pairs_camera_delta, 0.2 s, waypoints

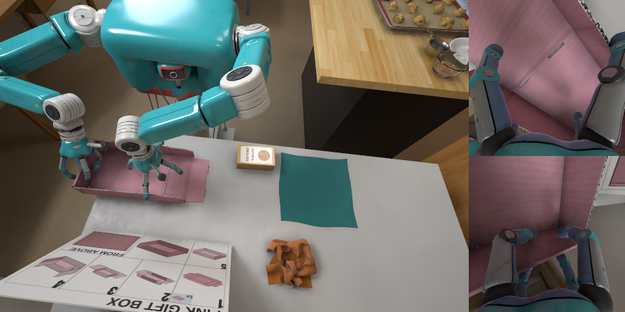R -477 52 718, -10 85 52, -73 30 -62, 46, tips 0 -30 123, 30 0 123, 0 29 123, -30 0 123. L -256 46 732, -4 46 89, -8 88 -46, 126, tips 0 97 107, 81 0 117, 0 -97 108, -82 0 117. Base. Camera 1488, 5 -46 -88

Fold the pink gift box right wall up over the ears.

R: position x=+0 y=+3 z=+5 rotation rx=-0.6 ry=-0.1 rz=+0.0 grip=-1 thumb thumb_x=+0 thumb_y=+0 thumb_z=+0 index index_x=+0 index_y=+0 index_z=+0 middle middle_x=+0 middle_y=+0 middle_z=+0 ring ring_x=+0 ring_y=+0 ring_z=+0 | L: position x=+1 y=+2 z=+4 rotation rx=-0.1 ry=+0.1 rz=-0.1 thumb thumb_x=+0 thumb_y=-4 thumb_z=+4 index index_x=+0 index_y=+0 index_z=+0 middle middle_x=+0 middle_y=+4 middle_z=+3 ring ring_x=+0 ring_y=+0 ring_z=+0 | base forward=+1 left=+0 turn_left=+0.0
